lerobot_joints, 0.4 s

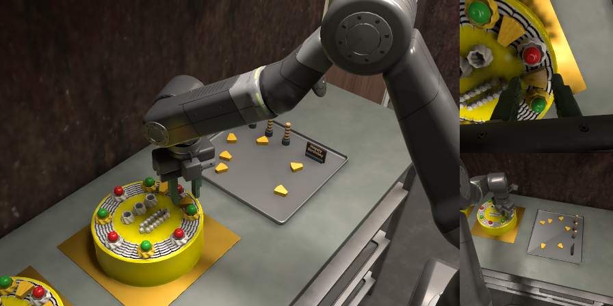R joints -11 48 73 0 59 42, 632 45 108, 0 0 -100, -51 -86 0, 35. Torso joints 438. Base. Camera 206 617 813, 38 -67 -64, -85 -52 3
{"j1.pos": -11.0, "j2.pos": 48.2, "j3.pos": 73.2, "j4.pos": 0.0, "j5.pos": 58.7, "j6.pos": 42.0, "grip.pos": 32, "t1.pos": 438.0, "forward.pos": 0.0, "left.pos": 0.0, "turn_left.pos": 0.0}

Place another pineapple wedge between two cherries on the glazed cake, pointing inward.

{"j1.pos": -5.1, "j2.pos": 43.3, "j3.pos": 76.8, "j4.pos": 0.0, "j5.pos": 60.1, "j6.pos": 40.2, "grip.pos": 35, "t1.pos": 437.9, "forward.pos": 0.0, "left.pos": 0.0, "turn_left.pos": 0.0}
